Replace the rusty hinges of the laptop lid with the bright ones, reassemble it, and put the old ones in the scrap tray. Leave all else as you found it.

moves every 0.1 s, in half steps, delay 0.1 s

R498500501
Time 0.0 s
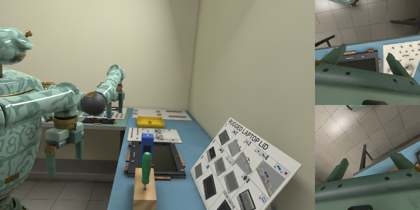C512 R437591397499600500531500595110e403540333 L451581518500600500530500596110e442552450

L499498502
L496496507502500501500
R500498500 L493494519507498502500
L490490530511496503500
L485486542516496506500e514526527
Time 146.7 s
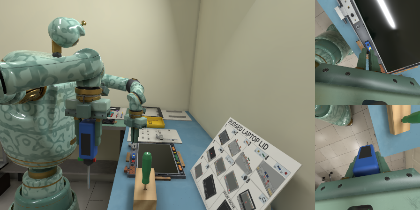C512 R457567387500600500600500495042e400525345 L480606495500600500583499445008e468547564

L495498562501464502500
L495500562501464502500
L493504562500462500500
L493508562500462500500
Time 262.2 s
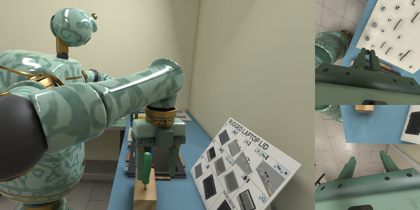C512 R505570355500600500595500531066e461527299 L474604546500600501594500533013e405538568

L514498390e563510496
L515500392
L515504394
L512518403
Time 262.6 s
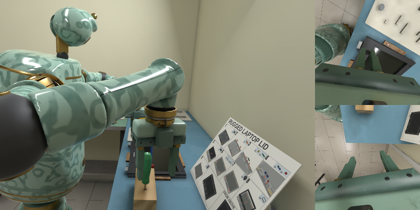C512 R505570355500600500595500531066e461527299 L477604522500600500594500533013e419540567

L510532418
L507542452
L503542482
L498526499
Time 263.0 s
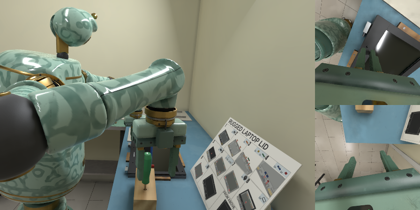C512 R505570355500600500595500531066e461527299 L479612508499600500594501533013e433546563

L498508501
hold
L500500500
hold
L498510499
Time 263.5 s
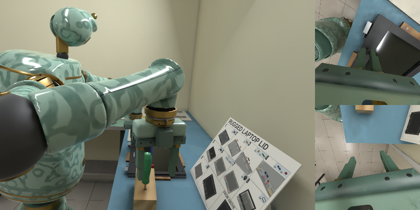C512 R505570355500600500595500531066e461527299 L479614508500600500594500533013e433548563

L499518498
L499522498
L500520500
L498512501
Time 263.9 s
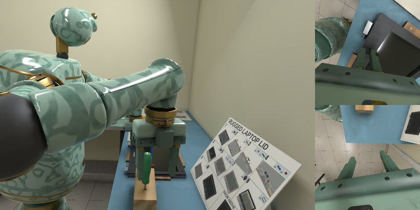C512 R505570355500600500595500531066e461527299 L479618508500600500594500533013e433550562

hold
hold
L498510501500500500500
L498514501
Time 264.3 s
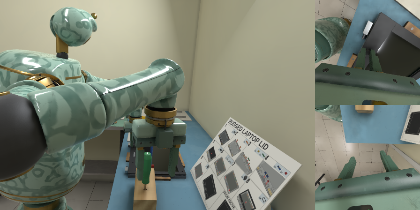C512 R505570355500600500595500531066e461527299 L479618508500600500594500533013e433550562

L499514502
hold
hold
L499508502
L498502501500500500511
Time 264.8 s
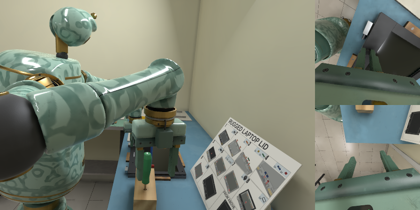C512 R505570355500600500595500531066e461527299 L479618508500600500594500533013e433550562

hold
L500500500
hold
L500496500
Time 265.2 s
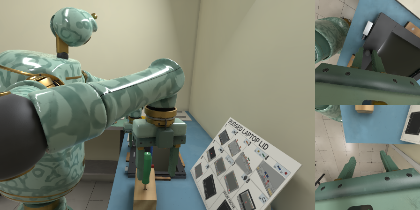C512 R505570355500600500595500531066e461527299 L479619508500600500594500533024e433551562

L500488500
L500480500
hold
L498494501
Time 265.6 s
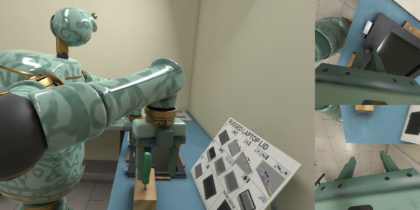C512 R505570355500600500595500531066e461527299 L479616508500600500594500533024e433550562

hold
L500498500500500500477
hold
hold
hold
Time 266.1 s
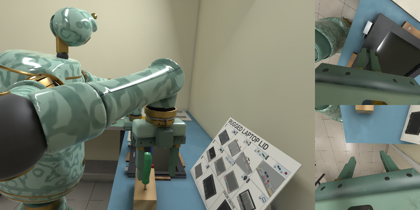C512 R505570355500600500595500531066e461527299 L479616508500600500594500533000e433549562

L500504500
L500512500
L498518499
L498518501
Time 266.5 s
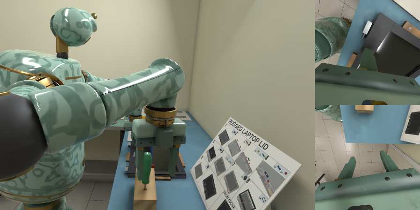C512 R505570355500600500595500531066e461527299 L479617508500600500594500533000e433550562

L498524501e507504496
L498532501
L498530501
hold
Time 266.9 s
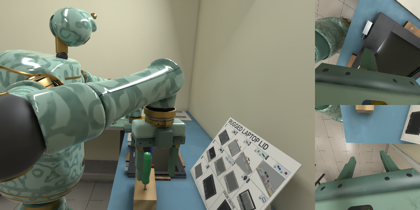C512 R505570355500600500595500531066e461527300 L479618508501600500594499533000e433550562

hold
hold
L498502501
L497476505
L494450529
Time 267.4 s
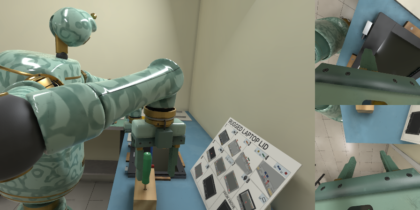C512 R505570355500600500595500531066e461527299 L479618508500600500594500533000e434550562

L489438555500500500526
L485452577
L485474592
L484486598
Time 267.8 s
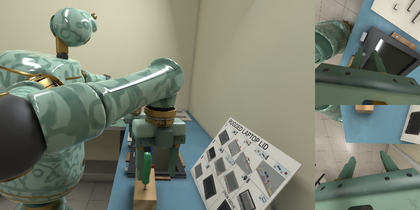C512 R505570355500600500595500531066e461527299 L477608518500600500594500533026e424543566

L482492599
L482494599
L485494600
L485496600
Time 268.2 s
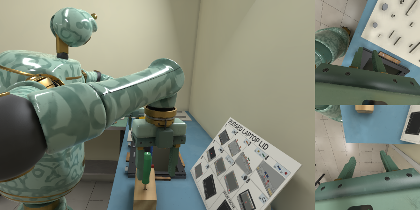C512 R505570355500600500595500531066e461527299 L474606539500600500594500533026e409538568

L484502596
L485516585
L486530568
L493540540
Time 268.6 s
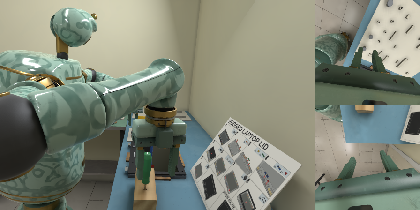C512 R505570355500600500595500531066e461527299 L471607559500600500594500533026e401536568

L498540513
L500524500
hold
hold
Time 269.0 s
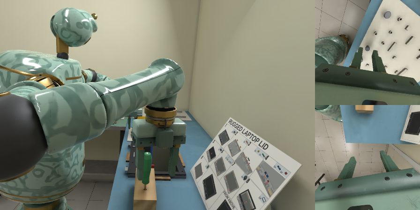C512 R505570355500600500595500531066e461527299 L470614565500600500594500533026e401537568

hold
L499512498
L501526498
L501528498
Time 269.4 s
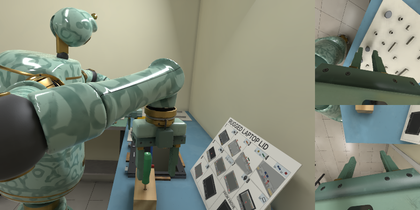C512 R505570355500600500595500531066e461527299 L470616564500600500594500533026e401537568

L500520500
L498510501500500500500
hold
hold
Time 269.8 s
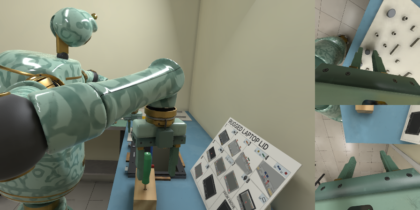C512 R505570355500600500595500531066e461527299 L470620564500600500594500533026e403539568

L500500500500500500474
hold
hold
hold
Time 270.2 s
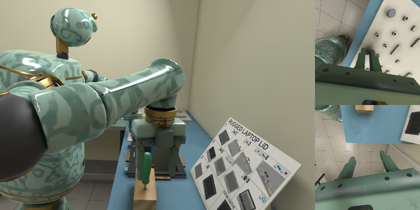C512 R505570355500600500595500531066e461527299 L470620564500600500594500533013e403539568

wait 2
L500486500
L499470498
L500452492500504500500
L501444481500506500500
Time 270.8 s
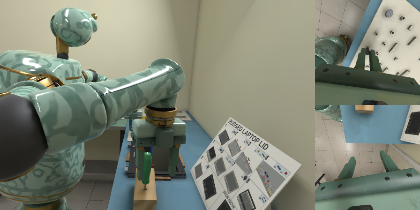C512 R505570355500600500595500531066e461527299 L470616564500600500594500533013e402538568

L507446452500510500500
L511456422500514500500
L512474403498516501500
L512488397498514501500
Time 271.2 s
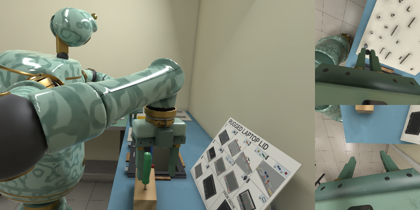C512 R505570355500600500595500531066e461527299 L472605552501600501597499525013e402537568

L514496396500514500500e554512499
L513498394500514500500e560508499
L513498394498514501500
L511500395498516501500
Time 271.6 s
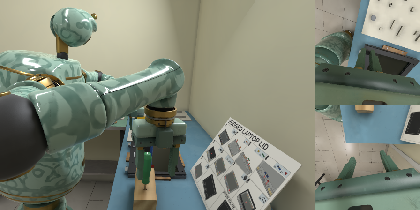C512 R505570355500600500595500531066e461527299 L474604529500600501599500514013e412539568

L511498395498516501500
L511498395500514500500
L513498394500514500500
L514498396498516501500
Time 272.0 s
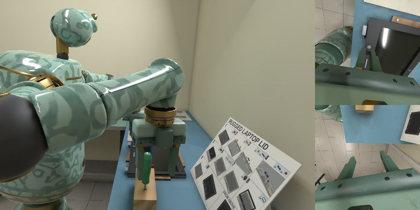C512 R505570355500600500595500531066e461527299 L477604507500600501600500503013e430543564

L514498396498516501500
L511498395499514498500
L511500395499514498500
L512506397498514501500
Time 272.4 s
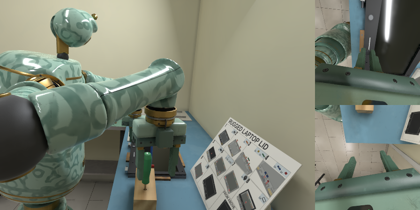C512 R505570355500600500595500531066e461527300 L480604485500600501600500492013e451547553

L511520407498514501500
L508534425499512498500e549520438
L504542457499508498500
L502540485498504501500
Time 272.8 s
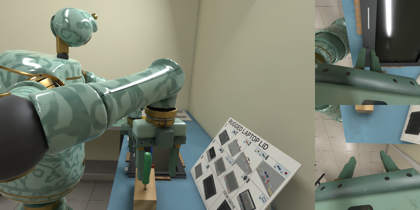C512 R505570355500600500595500531066e461527299 L482609467500600501598500483013e467552538

L500526500498502501500
L499510502
hold
hold
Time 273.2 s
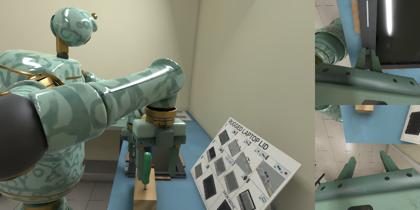C512 R505570355500600500595500531066e461527299 L482614466500600500598500481013e467555536

hold
hold
L501498502
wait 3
L498510501
L498520501
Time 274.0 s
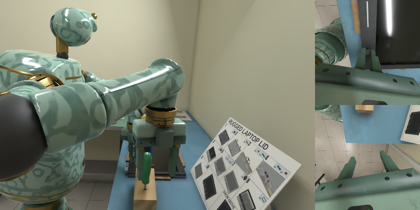C512 R505570355500600500595500531066e461527299 L482614466500600500598500481013e467555536

L498524501
L498520499
L498512499
hold
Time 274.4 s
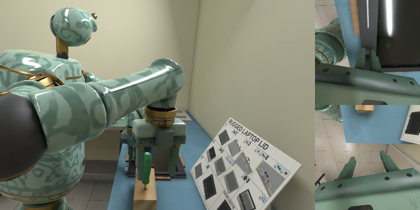C512 R505570355500600500595500531066e461527299 L482618466500600500598500482013e466557536

hold
L498510501
L498514501
L498514501
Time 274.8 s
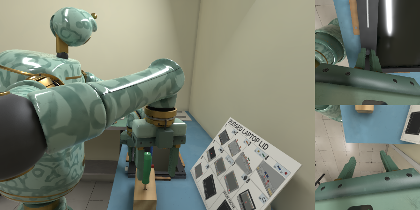C512 R505570355500600500595500531066e461527299 L482619466500600500598500482013e466557536

hold
hold
hold
L496504501
L496500501500500500511
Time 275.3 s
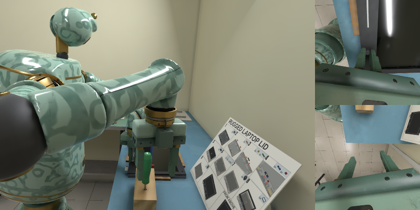C512 R505570355500600500595500531066e461527299 L482619466500600500598500482013e466558536

hold
hold
L500498500
hold
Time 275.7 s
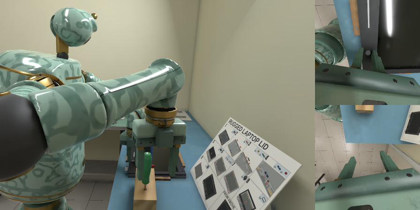C512 R505570355500600500595500531066e461527299 L482619466500600500598500482024e466558536

L500488500
L498480501
L498484501
L500494500
